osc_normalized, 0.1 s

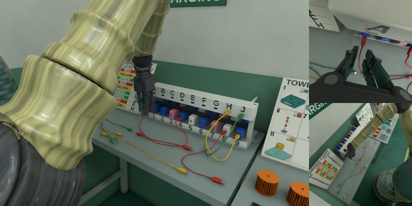R 738 -34 84, 12 -3 -99, -24 -97 0, 23. Base. Camera -48 -472 435, 84 42 -34, 46 -89 2

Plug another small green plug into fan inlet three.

[-0.036, 0.027, 0.001, 0.001, 0.005, -0.167, 0.53, 0.000, 0.000, 0.000]
